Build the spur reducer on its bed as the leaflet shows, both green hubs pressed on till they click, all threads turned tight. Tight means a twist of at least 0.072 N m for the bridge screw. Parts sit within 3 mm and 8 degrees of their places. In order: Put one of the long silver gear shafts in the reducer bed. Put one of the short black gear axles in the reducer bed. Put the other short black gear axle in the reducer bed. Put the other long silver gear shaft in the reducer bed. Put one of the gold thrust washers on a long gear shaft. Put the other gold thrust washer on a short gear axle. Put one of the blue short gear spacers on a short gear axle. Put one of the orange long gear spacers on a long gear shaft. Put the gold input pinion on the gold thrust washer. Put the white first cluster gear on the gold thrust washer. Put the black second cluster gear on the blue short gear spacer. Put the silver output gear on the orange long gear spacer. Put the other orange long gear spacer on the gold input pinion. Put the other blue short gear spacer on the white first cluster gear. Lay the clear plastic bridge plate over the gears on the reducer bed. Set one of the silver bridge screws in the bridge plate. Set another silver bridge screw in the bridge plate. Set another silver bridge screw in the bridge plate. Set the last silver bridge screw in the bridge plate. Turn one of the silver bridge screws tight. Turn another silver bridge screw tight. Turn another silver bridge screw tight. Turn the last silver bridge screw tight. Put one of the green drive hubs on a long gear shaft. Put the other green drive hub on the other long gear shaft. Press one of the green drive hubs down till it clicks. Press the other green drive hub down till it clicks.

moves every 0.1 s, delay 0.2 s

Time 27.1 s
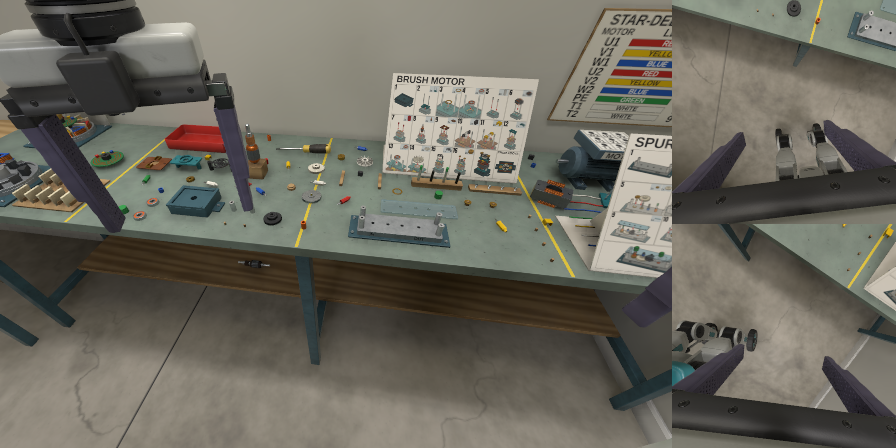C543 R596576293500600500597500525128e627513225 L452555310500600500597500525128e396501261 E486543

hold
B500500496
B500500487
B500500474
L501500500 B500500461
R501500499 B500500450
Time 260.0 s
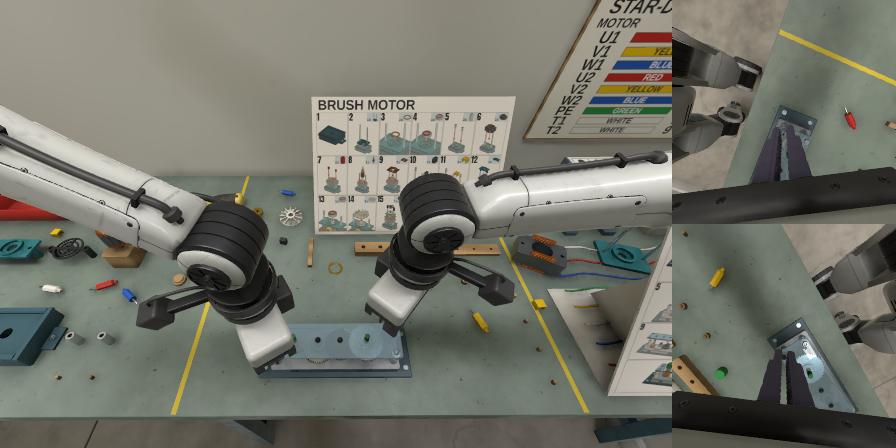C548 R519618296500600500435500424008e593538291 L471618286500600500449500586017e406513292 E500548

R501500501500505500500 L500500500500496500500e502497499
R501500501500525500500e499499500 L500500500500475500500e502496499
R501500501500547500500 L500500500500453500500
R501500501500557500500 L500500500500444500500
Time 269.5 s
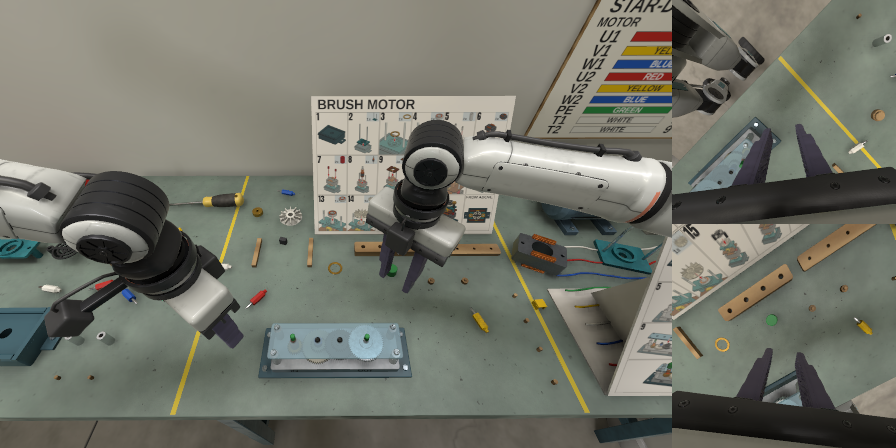C548 R523617320500600499579500438038e593548290 L449612293504600505415501552039e382514276 E500548

R503513515501494500500 L438503516504465501500
L437502516504465501500
R500500501 L436502515504465501500
L436502513504465502500
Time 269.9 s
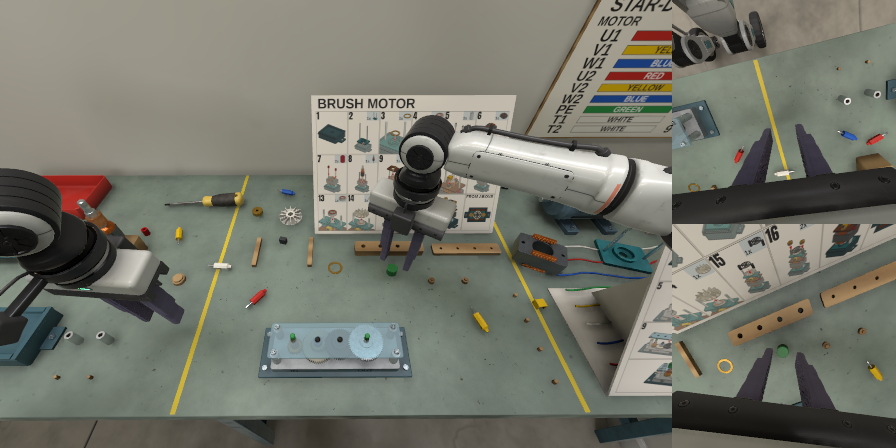C548 R525622332500600500586500449038e589550292 L421613300501599511400501501039e363527252 E500548

L435503512504465503500
L435503511503465503500
L435502509503465504500
L434502507503465504500
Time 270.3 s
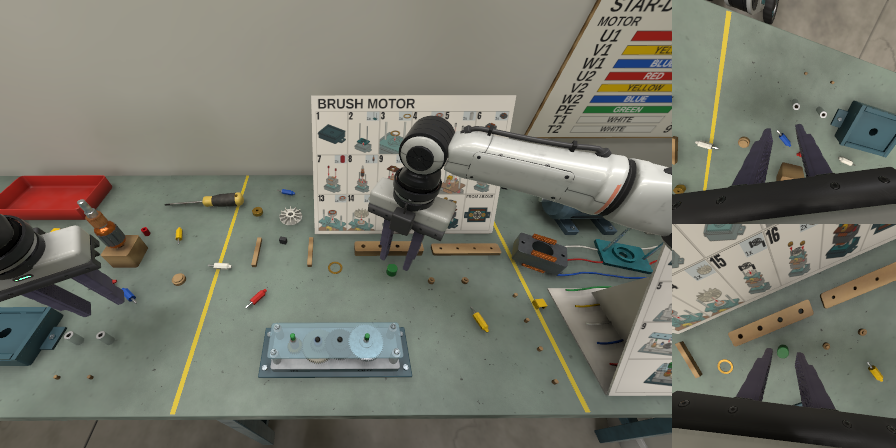C548 R525622332500600500586500449038e589550292 L393614305492599515414501450039e358534235 E500548

L435502504503465504500
L435502501502465505500
L435502498501465505500
L436501496501466505500
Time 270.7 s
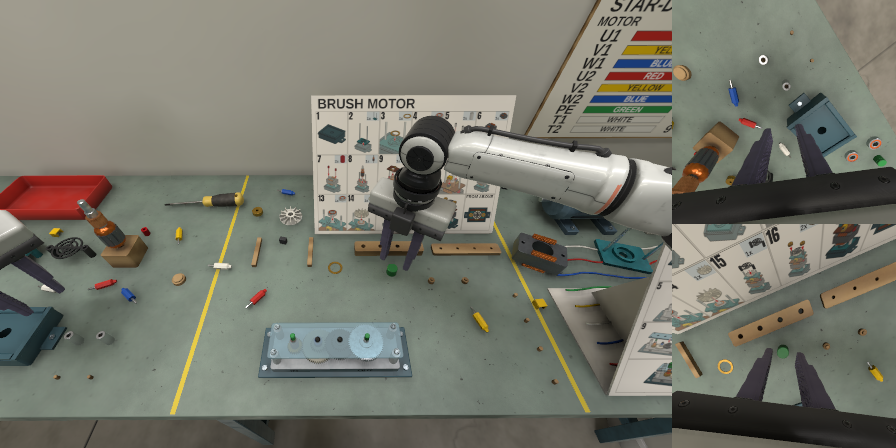C548 R525622332500600500586500449038e589550292 L364615308480597511452500412039e357537229 E500548

L437502491501466505500
L438502486500465505500
L441502479499466505500
L445501473499467505500e501496510
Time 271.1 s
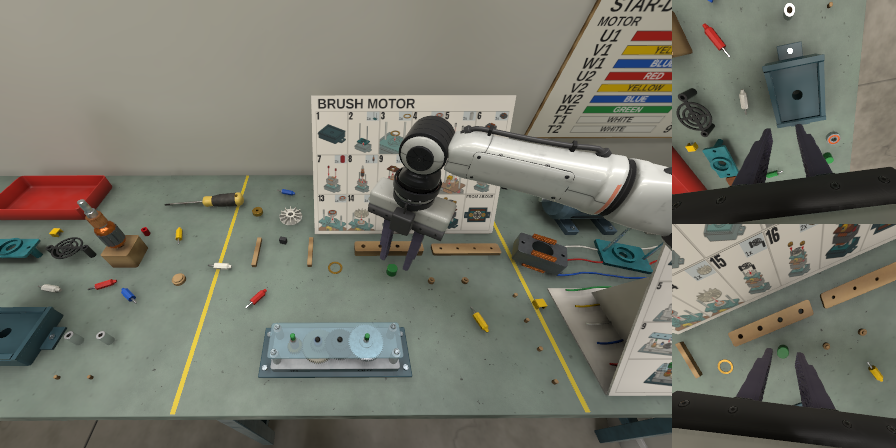C548 R525622332500600500586500449038e589550292 L336616304472596499503500400039e357536231 E500548

L449502467499466505500e501497509
L454504463498467505500e502500510
L466508470498474504500e502502512
L479511481499483502500
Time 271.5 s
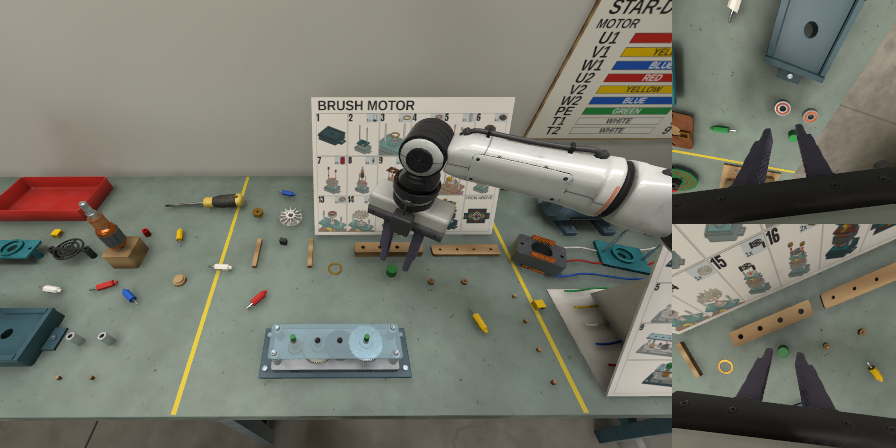C548 R525623332500600500586500449038e589550292 L314618293471594483548499412039e358536235 E500548

L490508492499492501500
hold
L500500501500500501500
L500500500
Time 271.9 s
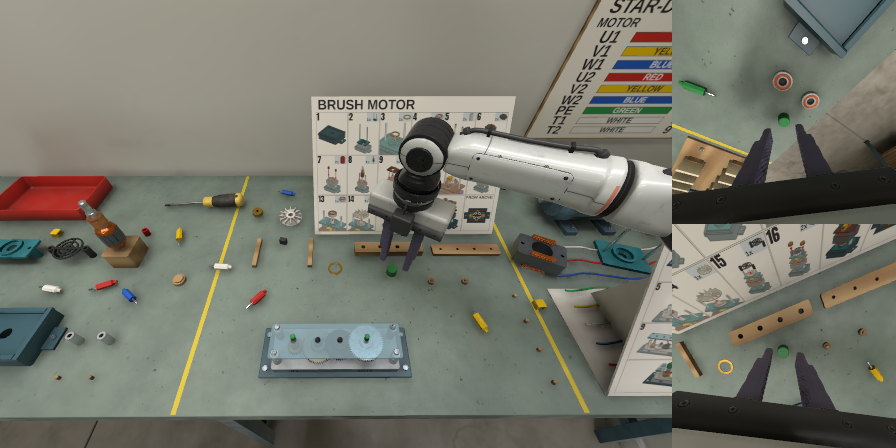C548 R525623332500600500586500449038e589550292 L304621283474593473571499430039e359536240 E500548

hold
hold
hold
R499506499
R498512499499499500500
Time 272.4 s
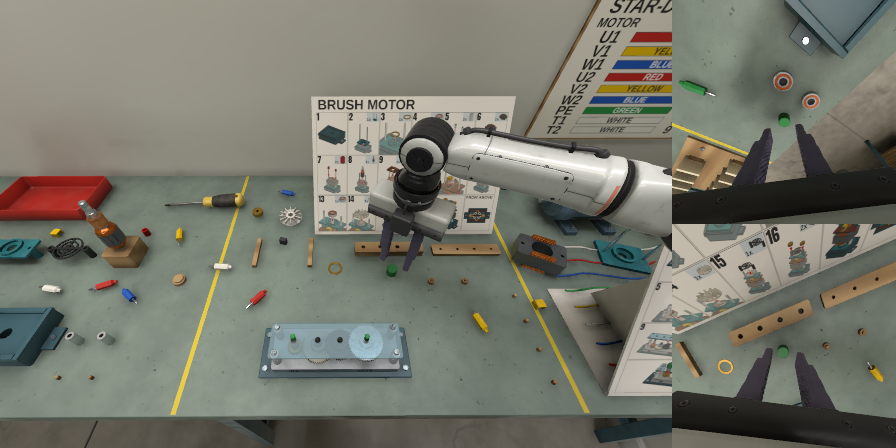C548 R525623332500600500586500449038e589550292 L304621283474593473571500430039e359536240 E500548

R498516499
R499517500500499500500
R500513500
R500509500
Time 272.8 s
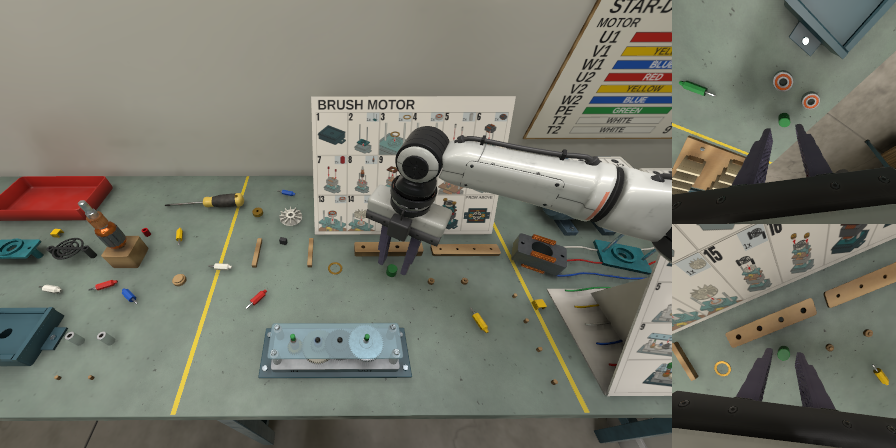C548 R524627331500600499587500450038e588552292 L304621283474593473571500430039e359536240 E500548

hold
hold
R500500500500500500462
R501500500
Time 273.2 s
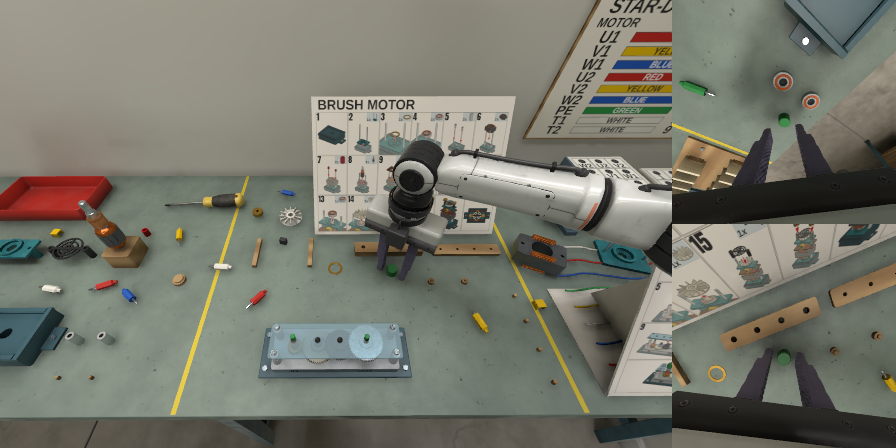C548 R524631332500600500587500450038e587554292 L304621283474593473571500430039e359536240 E500548

hold
hold
hold
hold
hold
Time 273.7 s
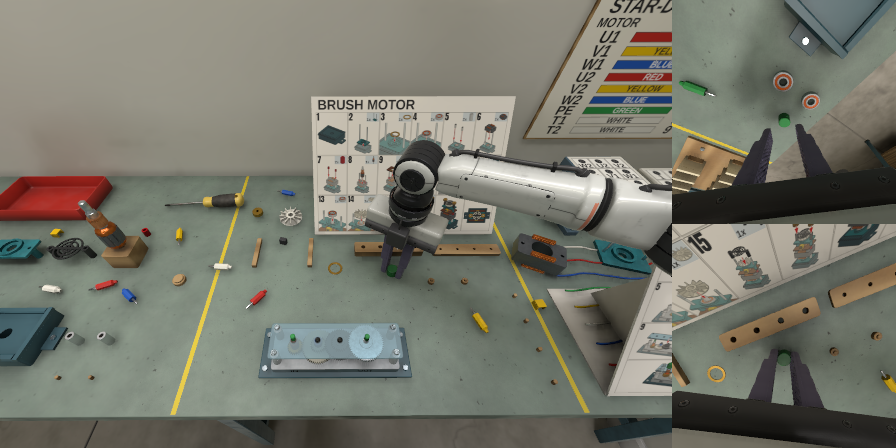C548 R525631332500600500587500450021e587554291 L304621283474593473571500430039e359536240 E500548

hold
R498488497e501491502
R496476491
R489472475
R481472458
R478474449
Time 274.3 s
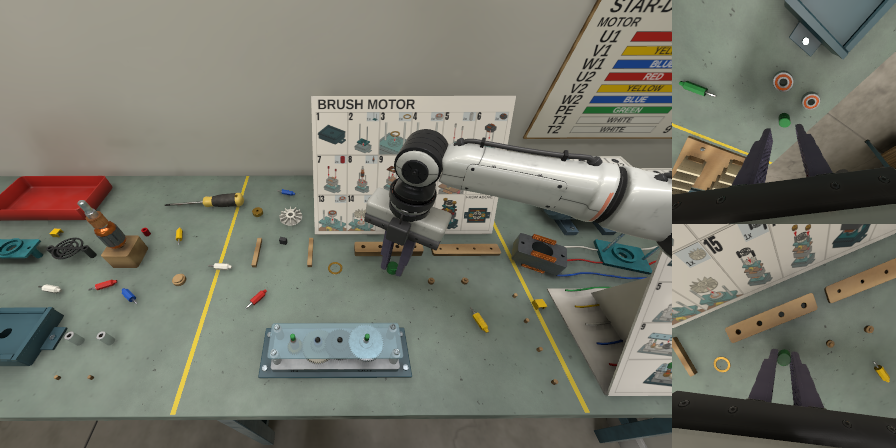C548 R523624328500600500587500450021e588551292 L304621283474593473571500430039e359536240 E500548

R477476447
R477478446e487491507
R478481448
R483491461
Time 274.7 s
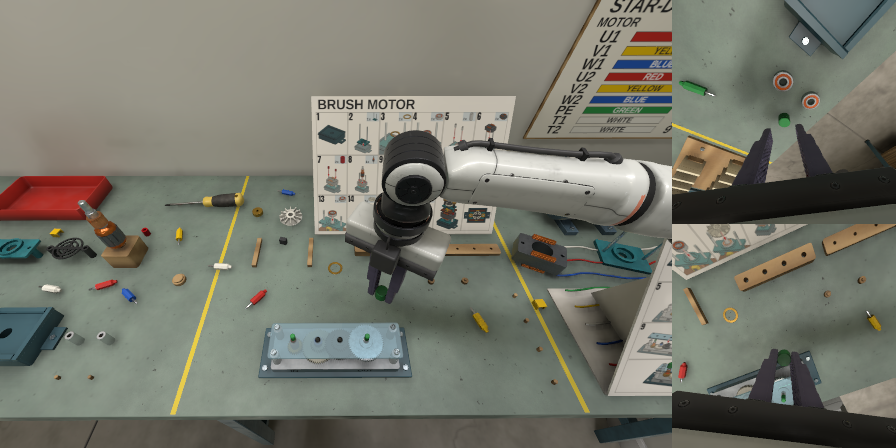C548 R514613306500600501587500450021e588548292 L304621283474593473571500430039e359536240 E500548

R489502475
R494504488
R498502496
hold
